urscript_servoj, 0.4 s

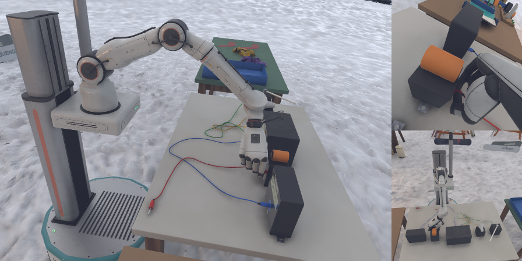R joints 0 57 72 -59 60 109, 786 -115 37, 19 9 -98, -5 -99 -10, 0, tips 21 52 154, 26 80 156, 9 65 87, -14 62 78, -32 60 71. Torso joints 541. Base. Camera 567 -986 716, -6 86 -51, 99 12 8
servoj([0.0049, 0.9953, 1.2595, -1.0251, 1.0423, 1.8968])
rq_move(255)
set_thumb([0.021, 0.052, 0.154])
set_index([0.026, 0.080, 0.156])
set_middle([0.009, 0.065, 0.087])
set_ring([-0.014, 0.062, 0.078])
set_little([-0.032, 0.060, 0.071])
set_torso([0.541])
set_base([0.000, 0.000, 0.0000])

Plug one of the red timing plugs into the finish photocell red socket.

servoj([0.0052, 0.9866, 1.2744, -1.0255, 1.0380, 1.8957])
rq_move(254)
set_thumb([0.025, 0.058, 0.151])
set_index([0.027, 0.073, 0.153])
set_middle([0.009, 0.065, 0.089])
set_ring([-0.014, 0.062, 0.079])
set_little([-0.031, 0.059, 0.072])
